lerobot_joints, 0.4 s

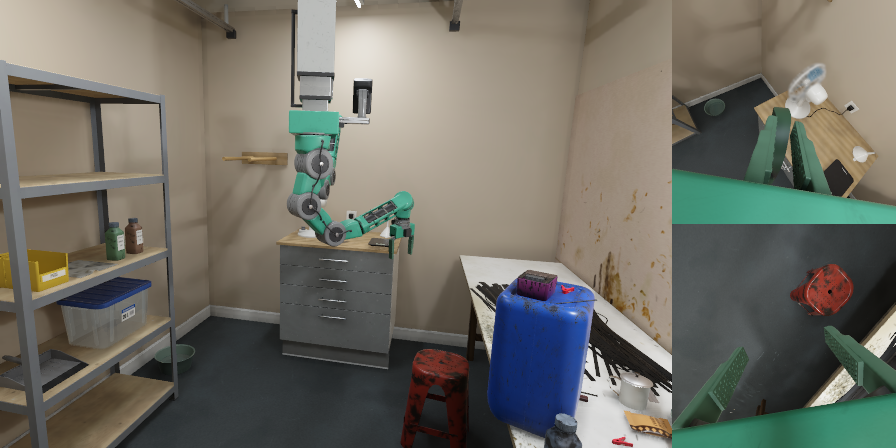R joints -27 -14 46 80 131 139 -147, 400 -12 287, 2 10 -99, 85 53 7, 104. L joints 75 23 74 53 93 139 -32, 21 813 753, -38 65 -66, 87 49 -1, 19. Torso joints 499. Base. Camera 26 -1804 742, 4 98 -18, 100 -4 3
{"right_j1.pos": -26.9, "right_j2.pos": -13.6, "right_j3.pos": 46.2, "right_j4.pos": 79.9, "right_j5.pos": 131.4, "right_j6.pos": 139.4, "right_j7.pos": -146.9, "right_grip.pos": 100, "left_j1.pos": 75.1, "left_j2.pos": 23.3, "left_j3.pos": 74.4, "left_j4.pos": 53.3, "left_j5.pos": 92.9, "left_j6.pos": 138.8, "left_j7.pos": -32.4, "left_grip.pos": 18, "t1.pos": 499.2, "forward.pos": 0.0, "left.pos": 0.0, "turn_left.pos": 0.0}

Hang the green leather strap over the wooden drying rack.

{"right_j1.pos": -26.9, "right_j2.pos": -13.7, "right_j3.pos": 46.1, "right_j4.pos": 80.1, "right_j5.pos": 131.5, "right_j6.pos": 139.3, "right_j7.pos": -146.7, "right_grip.pos": 100, "left_j1.pos": 75.1, "left_j2.pos": 23.5, "left_j3.pos": 74.3, "left_j4.pos": 53.1, "left_j5.pos": 92.9, "left_j6.pos": 138.7, "left_j7.pos": -32.4, "left_grip.pos": 17, "t1.pos": 499.2, "forward.pos": 45.2, "left.pos": 115.2, "turn_left.pos": 12.2}
